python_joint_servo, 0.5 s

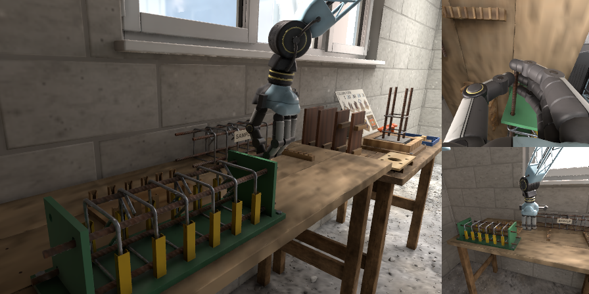R joints 83 84 46 115 64 -41 50, 496 -342 111, 17 -3 -98, -98 12 -18, 3, tips 0 -13 175, 30 -2 173, 0 14 179, -30 13 179. Torso joints 829. Camera 132 344 318, 58 -78 -25, -80 -60 2
arm.servo_j([1.448, 1.460, 0.799, 2.004, 1.123, -0.709, 0.874])
arm.gripper.move(0.003)
arm.move_thumb(0.000, -0.013, 0.175)
arm.move_index(0.030, -0.002, 0.173)
arm.move_middle(0.000, 0.014, 0.179)
arm.move_ring(-0.030, 0.013, 0.179)
torso.move(0.829)

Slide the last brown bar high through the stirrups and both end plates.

arm.servo_j([1.406, 1.505, 0.824, 2.062, 1.040, -0.785, 1.013])
arm.gripper.move(0.000)
arm.move_thumb(0.000, 0.007, 0.166)
arm.move_index(0.030, -0.003, 0.172)
arm.move_middle(0.000, -0.007, 0.170)
arm.move_ring(-0.030, -0.007, 0.170)
torso.move(0.830)
